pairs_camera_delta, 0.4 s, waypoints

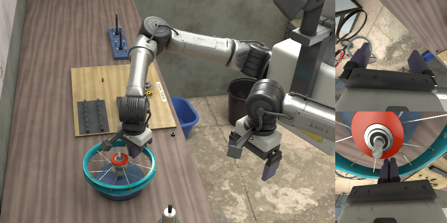R -100 122 1331, -2 73 68, -78 -44 44, 2. L 198 116 1018, -5 80 60, -64 -48 60, 94. Base. Camera 1830, 5 -80 -60

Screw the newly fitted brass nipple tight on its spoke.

R: position x=-1 y=+0 z=+2 rotation rx=-23.7 ry=+10.2 rz=-30.6 grip=+7 | L: position x=+1 y=+0 z=+0 rotation rx=+0.0 ry=+0.0 rz=-0.1 | base forward=+0 left=+0 turn_left=+0.0
